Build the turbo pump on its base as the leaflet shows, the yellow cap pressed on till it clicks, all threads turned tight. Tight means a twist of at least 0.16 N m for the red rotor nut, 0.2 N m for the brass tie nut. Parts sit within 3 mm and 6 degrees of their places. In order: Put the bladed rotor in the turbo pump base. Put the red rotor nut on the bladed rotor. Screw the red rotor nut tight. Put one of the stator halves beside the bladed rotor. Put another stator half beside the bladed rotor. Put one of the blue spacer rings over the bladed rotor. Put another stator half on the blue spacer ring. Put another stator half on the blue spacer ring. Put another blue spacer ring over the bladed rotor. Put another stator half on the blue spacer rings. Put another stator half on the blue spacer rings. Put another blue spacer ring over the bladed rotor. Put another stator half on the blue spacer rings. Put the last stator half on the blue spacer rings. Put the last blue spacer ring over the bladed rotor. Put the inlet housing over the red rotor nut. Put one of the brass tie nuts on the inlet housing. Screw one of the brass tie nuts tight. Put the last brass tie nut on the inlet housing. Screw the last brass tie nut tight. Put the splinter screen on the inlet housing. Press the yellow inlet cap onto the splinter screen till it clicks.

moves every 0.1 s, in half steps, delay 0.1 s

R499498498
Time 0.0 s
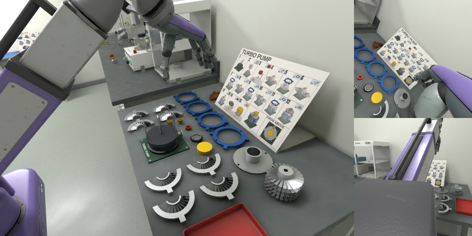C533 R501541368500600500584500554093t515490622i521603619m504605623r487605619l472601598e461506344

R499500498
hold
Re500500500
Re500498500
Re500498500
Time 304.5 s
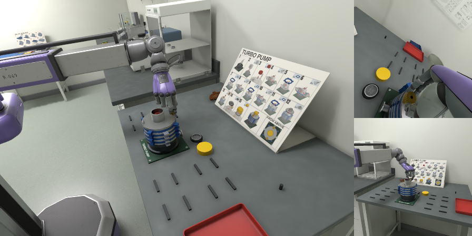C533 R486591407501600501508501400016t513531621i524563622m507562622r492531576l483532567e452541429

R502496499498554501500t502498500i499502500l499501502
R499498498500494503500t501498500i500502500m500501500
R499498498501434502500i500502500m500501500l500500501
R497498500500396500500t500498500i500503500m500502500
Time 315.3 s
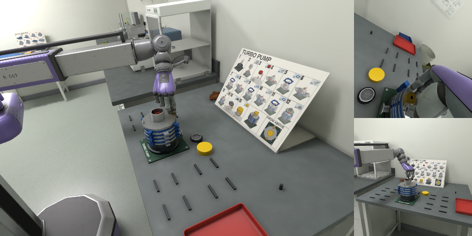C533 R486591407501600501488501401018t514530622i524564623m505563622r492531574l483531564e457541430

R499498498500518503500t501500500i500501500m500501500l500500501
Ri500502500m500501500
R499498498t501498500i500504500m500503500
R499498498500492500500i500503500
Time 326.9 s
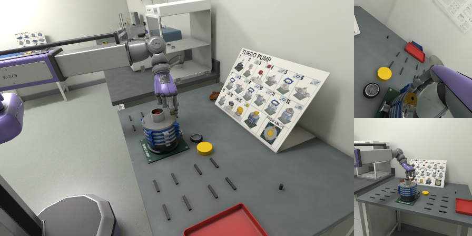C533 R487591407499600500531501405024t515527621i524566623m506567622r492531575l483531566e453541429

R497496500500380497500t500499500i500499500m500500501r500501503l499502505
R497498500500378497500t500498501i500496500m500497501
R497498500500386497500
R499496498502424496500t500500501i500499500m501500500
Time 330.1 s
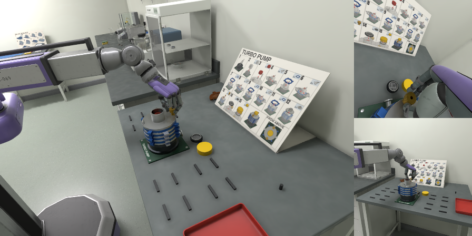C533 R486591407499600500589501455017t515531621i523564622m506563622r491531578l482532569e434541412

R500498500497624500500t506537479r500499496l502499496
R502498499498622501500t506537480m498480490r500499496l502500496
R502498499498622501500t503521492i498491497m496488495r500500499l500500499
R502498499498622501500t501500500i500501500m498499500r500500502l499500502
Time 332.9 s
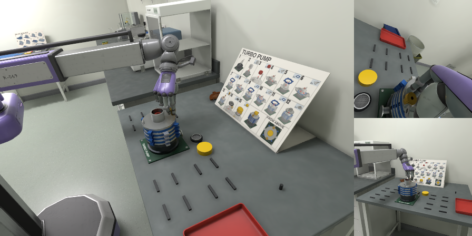C533 R486591407500600500474500403020t513529622i524564623m506564622r492530575l483531566e464542431

Rt501499499i500504499m499503499
Rt501499499i500502499
R499498498500484500500m500501500
R499498498500442500500
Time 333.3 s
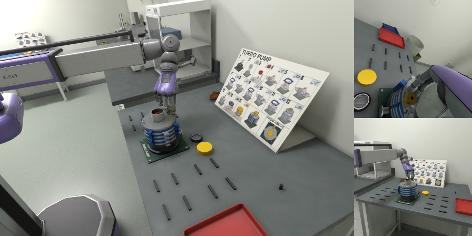C533 R486591407500600500474500403024t514528621i524567622m505567621r492530575l482531566e465542431

R497498500500402500500
R496498501500382500500
R497498500500380500500
R497498500502380499500l500501501
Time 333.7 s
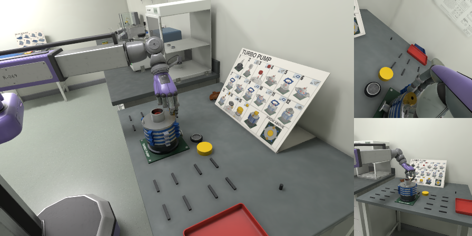C533 R486591407498600500537500407024t514527620i524567622m505566621r492530575l482531566e451542429

R497496500500378497500t501500502i500501501m501501502r499501503l500501505
R496496498502378496500t501502502i500499501m501499502
R499496498502396496500t501503501i500498500m501498501
R499496498502438496500t500505500i500494500m500495500
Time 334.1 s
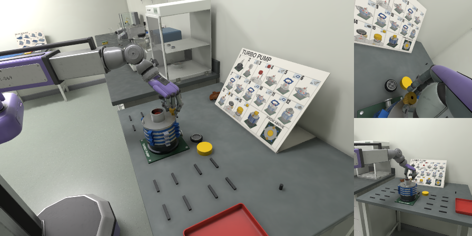C533 R486591407498600499589501454025t515528622i524568623m506567623r491531578l482532570e435542415

R500496500500492497500t501508497i499495499m500496498r500500499l500501500
R497498500502554499500t502523491i498489497m499489495r500499496l501500497
R498500501502598499500t505536481i497482494m499483491l502499496
R500498500500618500500t506539478i497478493m499480490r500499496
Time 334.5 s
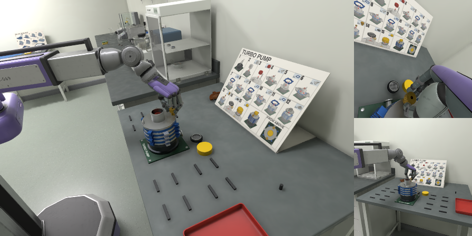C533 R486591407499600500591501458017t515531621i524564623m506563622r491531577l482532568e434542412

R500498500498622501500t506539477i496477492m499480490r500499496l502500496
R502498499498622501500i496478492r500499496l501499496
R500498497498622501500t504525489i498487496m499488495r500500498l501500499
R499498498498624501500t500504499i501497499m502498499r500500502l500500502
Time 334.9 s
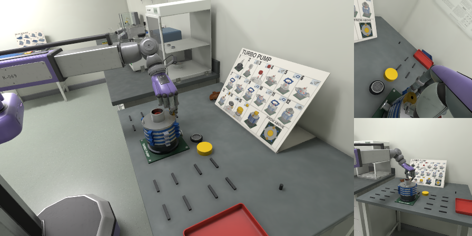C533 R486591407500600501532501405014t514532621i524563623m503559621r491530573l483531563e446541427

R500498497498606501500t501499500i500501500m503503501
R500498497498564501500t501499500m501503501
R500498497500506503500i500501500m501502500l500500501
R499498498501446502500t501500500m501502500l500500501
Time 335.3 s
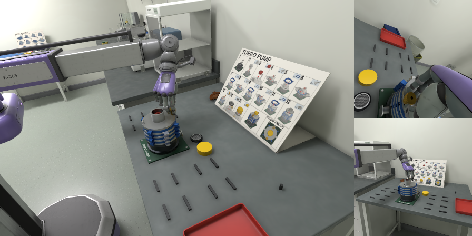C533 R486591407500600500475500403020t514529622i525564623m506564622r491530575l483531565e464541431

R499498498501404502500t501498499i500503500m501504499
R497498500500382500500m502504499
R497498500499378498500m501502500
R497498500500376497500
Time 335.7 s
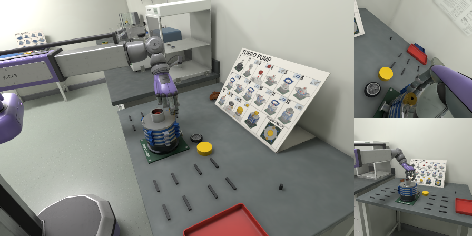C533 R486591407498600500536501407025t515527621i525567623m507568621r491530576l483531566e451541429

R497496500500378497500t500502501i499499500m499500501r500501502l499502505
R496496498502378499500t500503501i499497500m499497501
R497496500500396497500t500503501
R499496498502436496500t500504500i499497500m500496500
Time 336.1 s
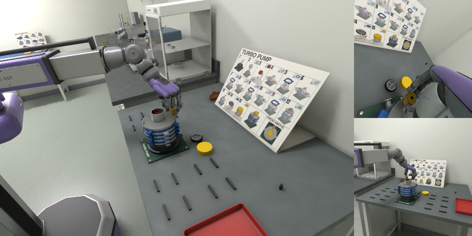C533 R486591407498600499593501463022t515529622i524565623m507567623r491531578l482532570e436541415

R499498498502494496500t501504499i499499500
R499500498502556499500t502521492i498491498m499491496r500499497l501499498
R498500501500598500500t504533484i498484495m499485493r500499496l502499496
R500498500500616500500t506538478i497479492m499482490r500499496
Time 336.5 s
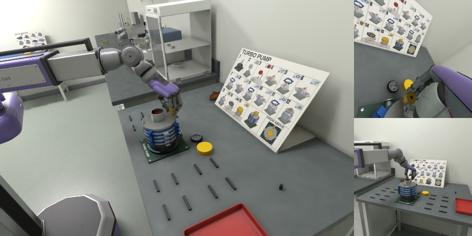C533 R486591407499600500591501458017t515531621i523564623m506563622r491531577l482532569e434542412

R502498499500622500500t507538478i497478492m499481491r500499496l502500496
R502498499500624500500i496479492r500499496l502500496
R502498499498624501500t504525489i497488496m498489495r500500498l501500499
R502498499498622501500t501504499i499499500m500498499r500500501l499500502
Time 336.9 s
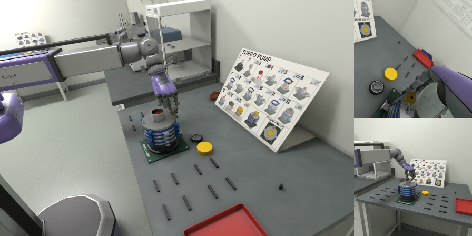C533 R486591407500600501531501405015t513532621i524562622m507563622r492530573l484531564e447541427

R499498498498606501500t501500500i501501500m501500500r500501502
R499498498498564501500t501499500m501501500
R499498498500526503500i500501500
Rt501500499i500501500m500501499
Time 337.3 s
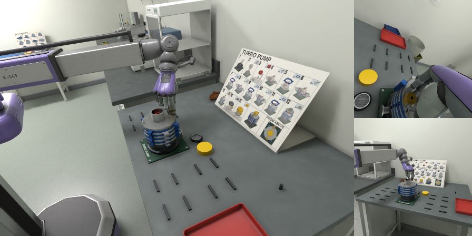C533 R486591407501600500474500403020t513529622i525564622m508565622r492531575l482531566e464542431

Rt501499499i500503500m500502499
R499498498500496500500
R499498498500462500500t501499500i500501500
R499498498500418500500
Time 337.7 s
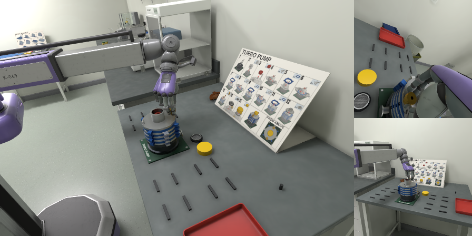C533 R486591407500600500474500404023t513528621i525567622m508566621r492531575l482531566e465542431

R497498500500388500500
R496498501500380500500
R496496501500380497500i500499500
R497496500500378497500t501500501i499502501m499503502r500501503l500501505
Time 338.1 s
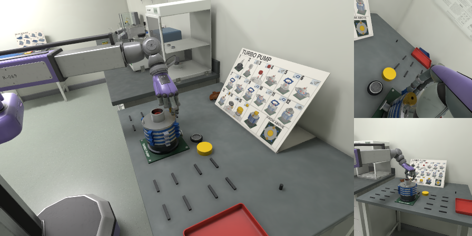C533 R486592407498600500546501411024t514527621i525566622m508567621r492531575l482531566e449542428

R497498500500376497500t501503501i499498501m499499502
R496498498500380497500t501504500i499496500m499498501
R498496497502414496500t500505500i500495499m499495500
R499496496502462496500t500505499i500496499m500498499
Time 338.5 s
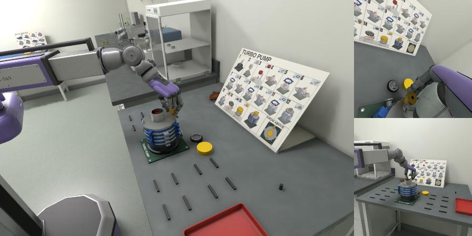C533 R486592407499600499596501471021t515529622i524565623m507566623r492532578l482532570e435542413

R499498498502526499500t502522492i498488497m499490496r500499497l501500498
R498500501502578499500t505536481i497481494m499484492r500499496l501499496
R500498500500610500500t504531485i497482495m499486494r500499496l502499496
R500498500500620500500t505533483i497481494m500485493r500499496l502499496
